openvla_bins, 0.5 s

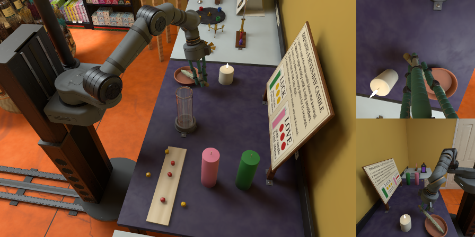R 114 -179 1272, 22 80 56, -80 48 -37, 33. Base. Camera 914, -5 -65 -76

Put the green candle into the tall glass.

128 130 130 130 128 130 112 128 128 128
